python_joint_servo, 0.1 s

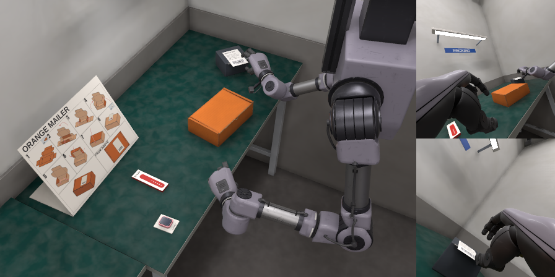R joints -15 28 67 -94 -55 139, 399 -593 901, 50 -69 -53, 31 -43 85, 39, tips 15 21 124, 23 76 126, 5 73 125, -11 40 66, -27 37 59. L joints -17 10 115 85 -64 -55, 352 77 929, 9 -72 -69, -55 54 -63, 32, tips 15 -14 125, 23 -79 126, 5 -44 75, -11 -40 66, -27 -37 59. Torso joints 551. Base. Camera 196 1068 2112, 15 -69 -71, -98 -22 0
right.servo_j([-0.258, 0.487, 1.172, -1.632, -0.967, 2.420])
right.gripper.move(0.039)
right.move_thumb(0.015, 0.021, 0.124)
right.move_index(0.023, 0.076, 0.126)
right.move_middle(0.005, 0.073, 0.125)
right.move_ring(-0.011, 0.040, 0.066)
right.move_little(-0.027, 0.037, 0.059)
left.servo_j([-0.293, 0.173, 2.005, 1.478, -1.117, -0.968])
left.gripper.move(0.032)
left.move_thumb(0.015, -0.014, 0.125)
left.move_index(0.023, -0.079, 0.126)
left.move_middle(0.005, -0.044, 0.075)
left.move_ring(-0.011, -0.040, 0.066)
left.move_little(-0.027, -0.037, 0.059)
torso.move(0.551)
base.move(0.000, 0.000, 0.000)

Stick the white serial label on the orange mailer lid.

right.servo_j([-0.174, 0.484, 1.008, -1.717, -0.943, 2.533])
right.move_thumb(0.015, 0.020, 0.124)
right.move_index(0.023, 0.074, 0.126)
right.move_middle(0.005, 0.074, 0.125)
right.move_ring(-0.011, 0.039, 0.066)
left.move_index(0.023, -0.078, 0.126)
